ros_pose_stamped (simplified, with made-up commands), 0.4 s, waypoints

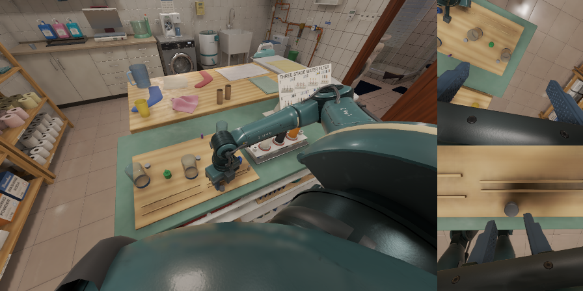R 324 -219 65, 0 0 -100, 4 -100 0, 38. L 416 28 569, 0 0 -100, 0 100 0, 110. Base. Head -34 46. Camera 96 -46 564, 57 -39 -72, -57 -82 0
right_pose: {position: {x: 0.3242, y: -0.2190, z: 0.0648}, orientation: {x: -1.000, y: -0.018, z: 0.000, w: 0.001}}
right_gripper: {position: 0.0383}
left_pose: {position: {x: 0.4157, y: 0.0283, z: 0.5692}, orientation: {x: -0.001, y: 1.000, z: 0.000, w: 0.000}}
left_gripper: {position: 0.1100}
base: {forward: 0.0000, left: 0.0000, turn_left: 0.000}
head: {pan: -0.601, tilt: 0.800}

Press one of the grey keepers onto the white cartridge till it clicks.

right_pose: {position: {x: 0.3252, y: -0.2203, z: 0.0593}, orientation: {x: -1.000, y: -0.020, z: 0.000, w: 0.003}}
left_pose: {position: {x: 0.4157, y: 0.0285, z: 0.5693}, orientation: {x: -0.001, y: 1.000, z: -0.001, w: 0.000}}
base: {forward: -0.0001, left: -0.0001, turn_left: 0.000}
head: {pan: -0.598, tilt: 0.797}
